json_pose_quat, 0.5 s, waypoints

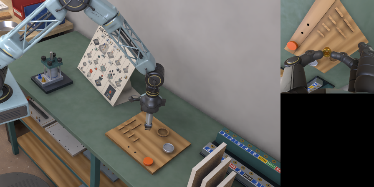R 655 -317 104, 0 -1 -100, 59 81 0, 21, tips 0 -24 159, 30 103 173, 0 20 160, -30 103 172. Camera -99 -1224 1187, 48 63 -61, 84 -54 10
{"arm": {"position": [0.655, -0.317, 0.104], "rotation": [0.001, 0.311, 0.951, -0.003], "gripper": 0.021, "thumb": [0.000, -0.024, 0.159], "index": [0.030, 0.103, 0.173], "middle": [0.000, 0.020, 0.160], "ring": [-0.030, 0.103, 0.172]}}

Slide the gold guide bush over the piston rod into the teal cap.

{"arm": {"position": [0.620, -0.221, 0.160], "rotation": [-0.003, 0.366, 0.931, -0.003], "gripper": 0.007, "thumb": [0.000, -0.012, 0.152], "index": [0.030, 0.095, 0.176], "middle": [0.000, 0.001, 0.151], "ring": [-0.030, 0.095, 0.176]}}
